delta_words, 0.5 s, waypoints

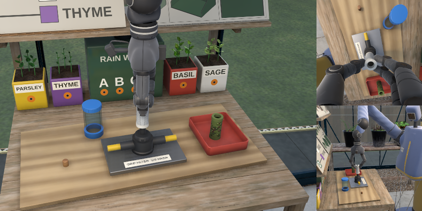R -23 482 767, 0 100 0, 0 0 100, 18, tips 0 -20 175, 15 21 177, -15 19 177. Camera 648, 1 54 84, 100 -3 0

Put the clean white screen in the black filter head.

R right 1 down 24 close 15t500519492i500483494m500485495
